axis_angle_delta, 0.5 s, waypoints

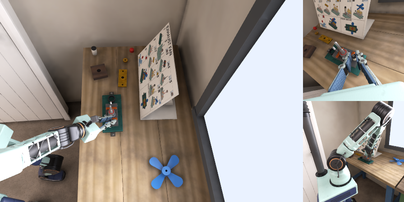R 492 285 97, 47 59 -65, 78 -63 -1, 16. Base. Camera 657 -104 1058, 1 48 -88, 99 13 8

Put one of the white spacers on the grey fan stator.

position: 0.0 0.0 -1.0; gripper: 0.7
